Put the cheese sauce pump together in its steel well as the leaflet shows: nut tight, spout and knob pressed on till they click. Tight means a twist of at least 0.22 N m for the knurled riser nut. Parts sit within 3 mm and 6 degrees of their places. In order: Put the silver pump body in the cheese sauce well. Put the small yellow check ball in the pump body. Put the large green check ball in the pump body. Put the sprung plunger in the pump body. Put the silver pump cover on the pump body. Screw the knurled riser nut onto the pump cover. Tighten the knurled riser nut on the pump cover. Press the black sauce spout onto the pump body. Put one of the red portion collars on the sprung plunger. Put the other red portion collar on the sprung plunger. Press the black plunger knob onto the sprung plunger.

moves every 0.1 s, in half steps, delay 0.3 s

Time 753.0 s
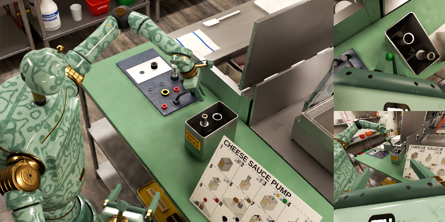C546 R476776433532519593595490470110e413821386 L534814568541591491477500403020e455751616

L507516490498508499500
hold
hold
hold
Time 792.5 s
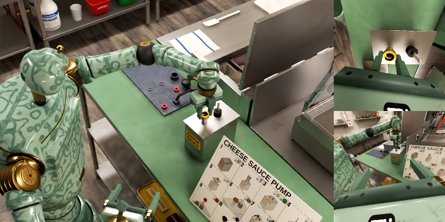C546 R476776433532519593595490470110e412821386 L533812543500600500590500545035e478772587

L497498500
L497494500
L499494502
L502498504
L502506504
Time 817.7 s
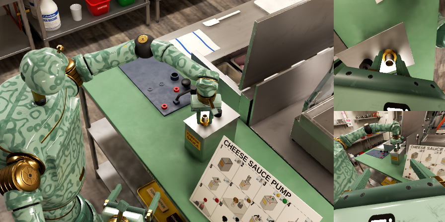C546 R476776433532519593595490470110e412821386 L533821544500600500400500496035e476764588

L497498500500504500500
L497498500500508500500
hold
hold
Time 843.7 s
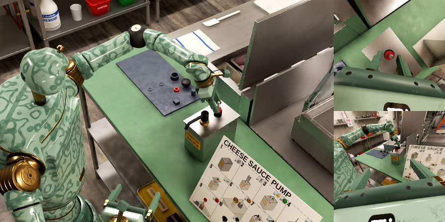C546 R476776433532519593595490470110e412821386 L546811555541591490477499403041e468766606

L451534583501476498500
L450546584501476498500
L451548583501478498500
L452546584500480500500
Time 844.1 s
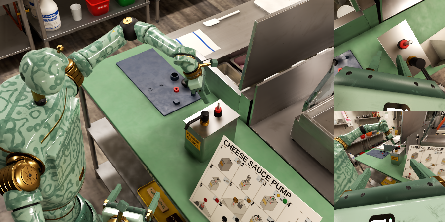C546 R476776433532519593595490470110e412821386 L536811569544590495491499400041e460765617

L453548584500482500500
L451548583501482498500
L451546583501480498500
L452546584501476498500
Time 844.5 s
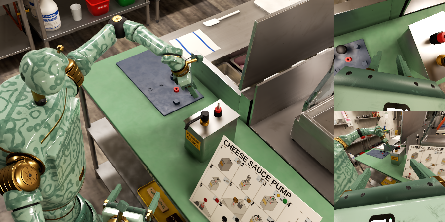C546 R476776433532519593595490470110e412821386 L526820585545589502505499400041e447772630

L452548584501474498500
L451548583501476498500
L452546581501476498500
L456542576501478498500
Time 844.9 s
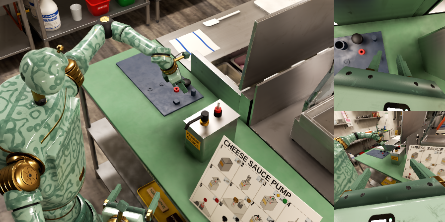C546 R476776433532519593595490470110e412821386 L514832606545589511524500403041e432779639

L462536564501482498500
L473526545501488498500
L484514526503494500500
L492506511
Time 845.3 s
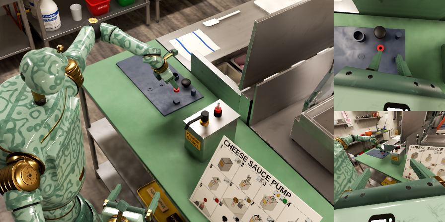C546 R476776433532519593595490470110e412821386 L505841621544588518539500408041e418783643

L498500503500498500500e497508498
hold
hold
hold
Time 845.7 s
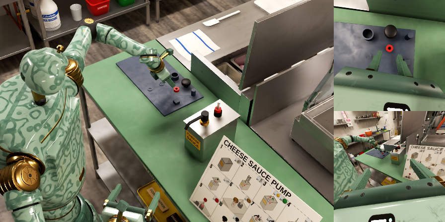C546 R476776433532519593595490470110e412821386 L501846628543587522544500410041e412785644

hold
hold
hold
L501500498
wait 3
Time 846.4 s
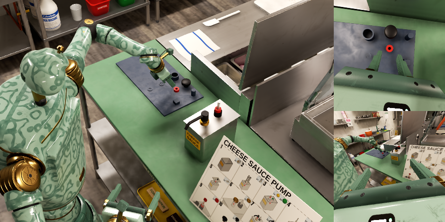C546 R476776433532519593595490470110e413821386 L501845628543587522545500410041e412785644

L507514505
L514532508
L522544511
L524548512
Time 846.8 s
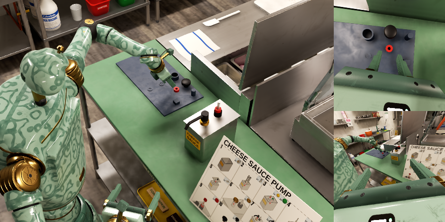C546 R476776433532519593595490470110e413821386 L502846628543587522545500410041e413785644

L520540509
L513530506
L507514505
hold
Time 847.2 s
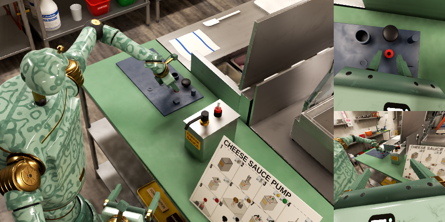C546 R476776433532519593595490470110e413821386 L507856630543588522545500411041e418785643

hold
hold
L498500499500500500460
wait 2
L500498500
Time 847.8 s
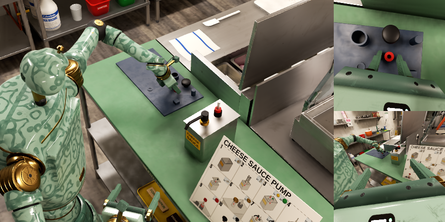C546 R476776433532519593595490470110e413821386 L508859631543587522545500411041e421785643

hold
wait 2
L501478498500502500500
L504454491500506500500
L513436468500512500500
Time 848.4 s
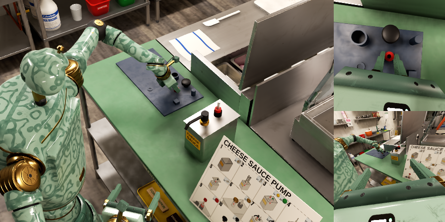C546 R476776433532519593595490470110e413821386 L508859631543587522545500411025e421785643

L525428444500518500500
L531432429500522500500
L536436418500524500500e545480488
L537438413500522500500e556472483
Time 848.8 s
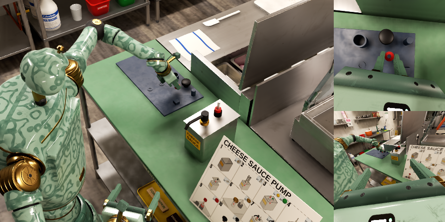C546 R476776433532519593595490470110e413821386 L509852629544587520542500409025e420784643

L537440413500520500500e559468478
L536442415500520500500e557468475
L538440416500518500500
L536440415498518499500
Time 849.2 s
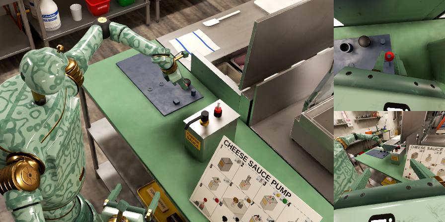C546 R476776433532519593595490470110e412821386 L517835610547587512524500403025e430780640

L537440413498520499500
L537442413500524500500
L537442413500526500500
L537440413498524499500
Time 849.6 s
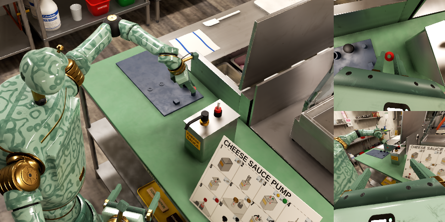C546 R476776433532519593595490470110e412821386 L526822591548587505510500400025e443773633

L535440417498524499500e545462446
L531446422500522500500
L528454434500518500500
L518468454498512499500
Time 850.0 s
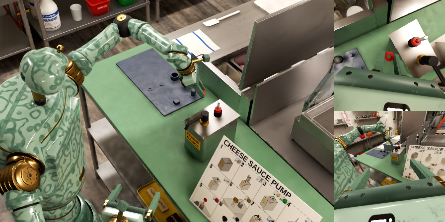C546 R476776433532519593595490470110e412821386 L534809572548587496491500400025e455765623

L511480474498506499500
L504490491
L500498497500502500500
hold
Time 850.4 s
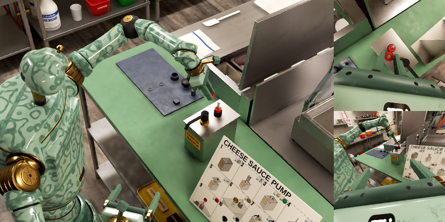C546 R476776433532519593595490470110e412821386 L540800558547588490478500402025e462759613

hold
hold
hold
hold
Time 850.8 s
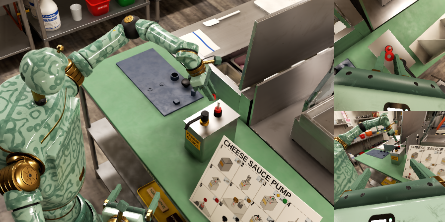C546 R476776433532519593595490470110e412821386 L541798556547587488476500403025e463759611

L499498502
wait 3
L515502496
L529504494
L529510494
L518516496
L508522499
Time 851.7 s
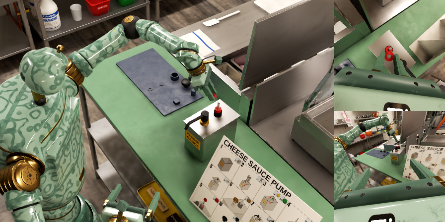C546 R476776433532519593595490470110e412821386 L542798556547587488476500403025e464759610

L503526500498500499500
L498536499
L499544502
L499532502
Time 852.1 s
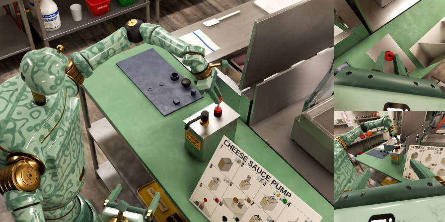C546 R476776433532519593595490470110e412821386 L547802555547587488476500403025e466761608

L497520500
L497510500
hold
hold
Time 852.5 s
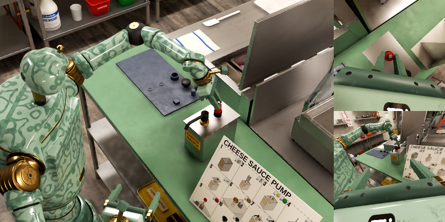C546 R476776433532519593595490470110e412821386 L547810555547587488476499403025e467765608

L499500502500500500513
hold
hold
hold
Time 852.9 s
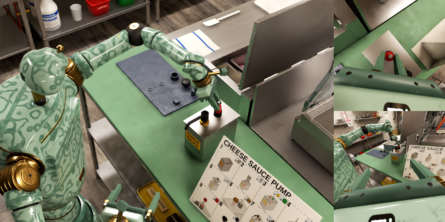C546 R476776433532519593595490470110e412821386 L547811555547587488476499403025e467765609

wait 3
L489480502500500500522
L477464508500498500500
L459468527500494500500
L445484549500490500500
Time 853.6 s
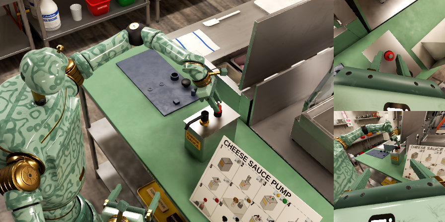C546 R476776433532519593595490470110e412821386 L547811555547587488476499403039e467765609

L439508565500486500500
L439528572502482501500
L439538575502482501500
L441542576499484502500
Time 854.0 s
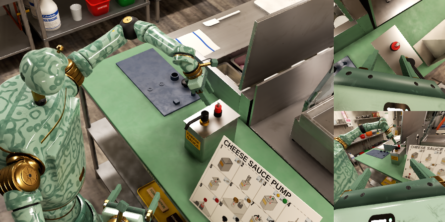C546 R476776433532519593595490470110e412821386 L539805561548587490480499402060e461763616

L449544579499486502500
L456546582502486501500
L462546584502488501500
L467546587502488501500
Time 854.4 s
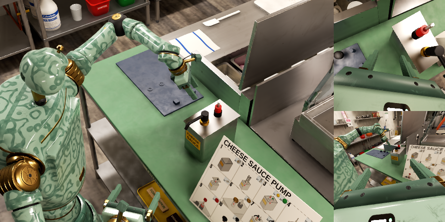C546 R476776433532519593595490470110e412821386 L524814579549587496494499400060e448769629

L473546589500486500500
L479546588500482500500
L485546590502482501500
L488544592502482501500
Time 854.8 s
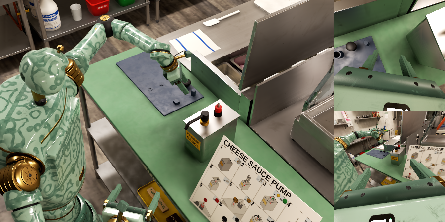C546 R476776433532519593595490470110e412821386 L517824598549587502504500400060e433777638

L490544593500482500500
L492544590500484500500
L495538580500486500500
L498532565500488500500
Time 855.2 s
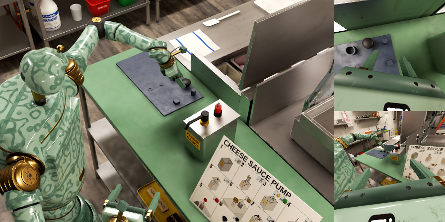C546 R476776433532519593595490470110e412821386 L514834616548587508516500401060e422782642

L499522546502492501500
L499510526
L499504512501498498500
hold
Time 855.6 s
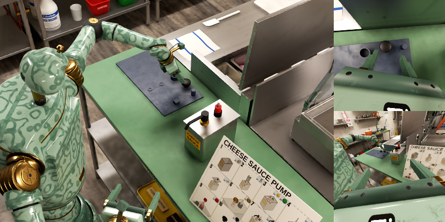C546 R476776433532519593595490470110e412821386 L512843635546588513527500404060e418783643

hold
hold
hold
hold
hold
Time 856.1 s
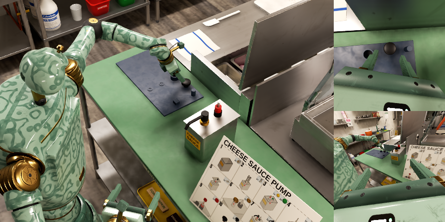C546 R476776433532519593595490470110e412821386 L512844637547587514529500404060e417784643

L500498497
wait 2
L500500500
hold
L500502500
L508514503
L515530506
L523544506
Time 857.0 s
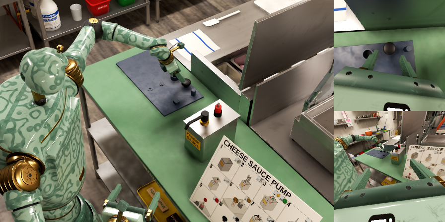C546 R476776433532519593595490470110e412821386 L513844637547587514529500404060e418784643

L524548507
L520540507500502500500
L515530503
L506514502
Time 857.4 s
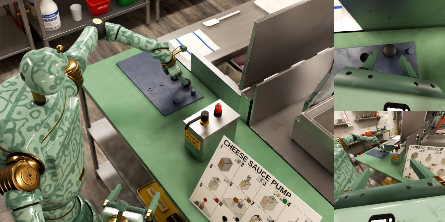C546 R476776433532519593595490470110e412821386 L516850638546587514529500404060e422783642

L502504501
hold
hold
L498498499500500500460
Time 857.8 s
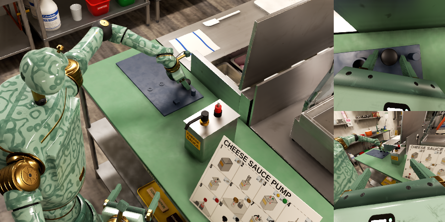C546 R476776433532519593595490470110e412821386 L520857639546587514528500404060e427784641

L498498499500500500460
L499498502500500500460
L499498502500500500490
L500498500500500500490
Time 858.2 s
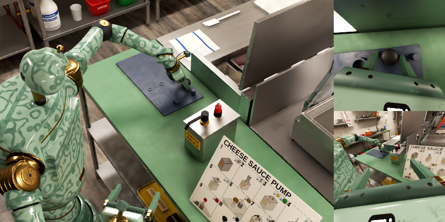C546 R476776433532519593595490470110e412821386 L520857639547587514528500404043e427784641

L500498500500500500490
hold
hold
hold
L498500499
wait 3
L500478500
L502458494500502500500
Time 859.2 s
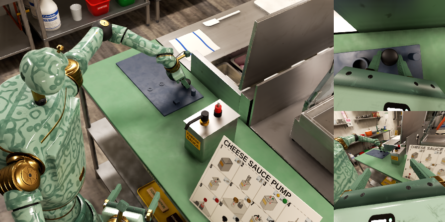C546 R476776433532519593595490470110e412821386 L520857639546587514528500404042e427784641

L506442470500508500500
L513434448500512500500
L515434430500514500500
L520440421500516500500
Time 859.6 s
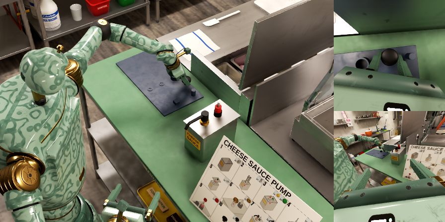C546 R476776433532519593595490470110e412821386 L520853638547588513527500404042e426783641

L521444415500516500500
L519448415499516502500
L519446415500514500500e540476485
L519448415500512500500
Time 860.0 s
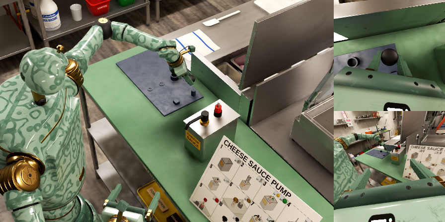C546 R476776433532519593595490470110e412821386 L524837622548587508516501401042e429781640

L519448415500512500500
L520448413498512499500
L520448413498514499500
L520448413500516500500
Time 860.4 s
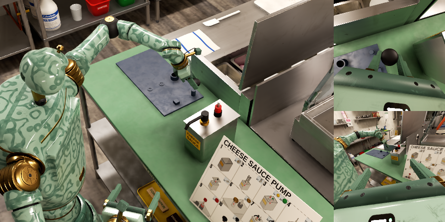C546 R476776433532519593595490470110e412821386 L528826603548588503505501400042e438777637

L520448416500516500500
L519446415500516500500
L519446415500518500500e542464454
L518450417498516499500e539462452
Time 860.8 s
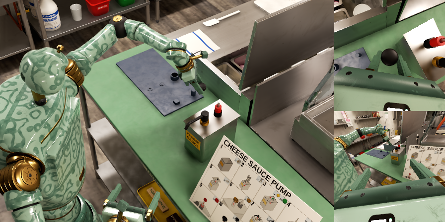C546 R476776433532519593595490470110e412821386 L532816586548587498496501400042e448771630

L516454426498514499500e536470452
L514462439500512500500
L509474460500508500500
L505484476
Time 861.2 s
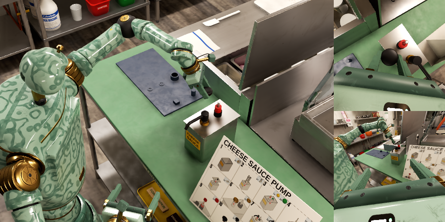C546 R476776433532519593595490470110e412821386 L537803565548588491482500402042e458764619

L500492490
L498496499
hold
hold
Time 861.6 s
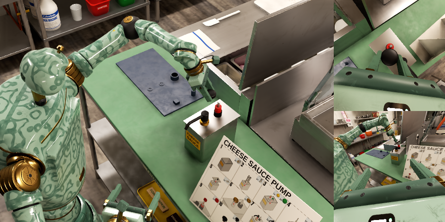C546 R476776433532519593595490470110e413821386 L539798557547588489477500403042e462760613

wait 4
L499500502
hold
L499498502
hold
L503498500
L518500496
L533500492
L534504490498500499500
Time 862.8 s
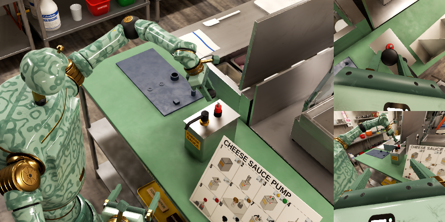C546 R476776433532519593595490470110e413821386 L539798557547588489477500403042e462760613

L527510493
L515514496
L506516499
L500512500
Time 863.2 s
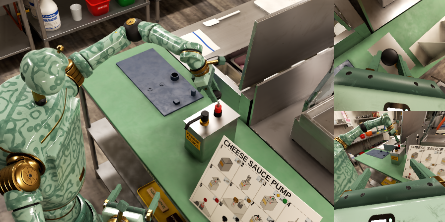C546 R476776433532519593595490470110e413821386 L545798555547588489477500403042e465760609

hold
hold
L499504502
L499498502
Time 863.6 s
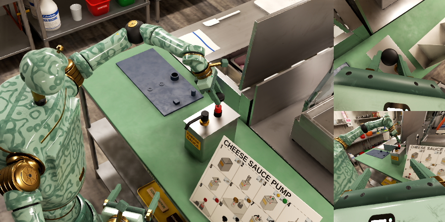C546 R476776433532519593595490470110e412821386 L547800555548587488477500403042e466762608

L501496498
L502494497
hold
hold
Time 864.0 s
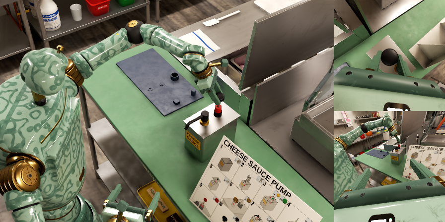C546 R476776433532519593595490470110e412821386 L547800555548587488477500403042e467762607

hold
L499506502
L498514499
L498510499
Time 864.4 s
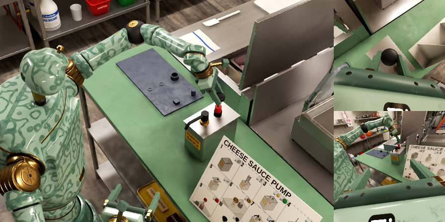C546 R476776433532519593595490470110e413821386 L548800554547587489477500403042e467761607

hold
hold
L498512499
L498524499
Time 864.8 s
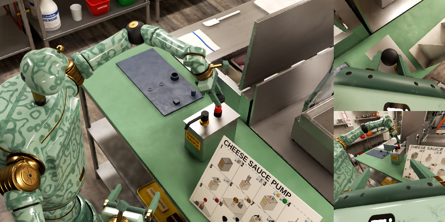C546 R476776433532519593595490470110e413821386 L548802554547587489477500403042e467762607

L500528500
L500532500
L500534500
L500532500
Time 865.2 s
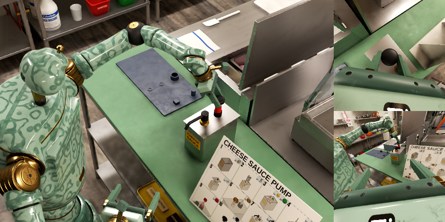C546 R476776433532519593595490470110e413821386 L548804554548587489477500403042e467763607

L500518500
L500506500
L500504500
L500502500
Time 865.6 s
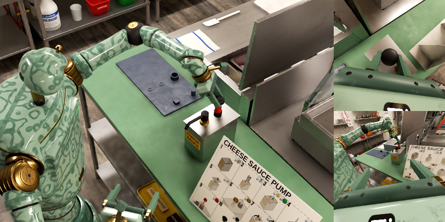C546 R475776433532519593595489470110e412821386 L547804554550586489477500403042e467764608

hold
hold
L498502499499502502516
L498500499
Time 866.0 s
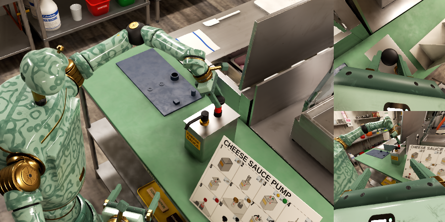C546 R476776433532519593595490470110e413821386 L548804554548587489477500403042e467763607

hold
hold
hold
hold
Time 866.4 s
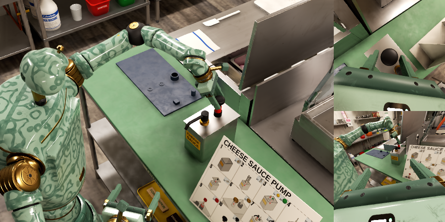C546 R476776433532519593595490470110e413821386 L548804554548587488476500403058e467763607

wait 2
L490482503500498500522
L478462507
L463444508
L446434511
L433436511
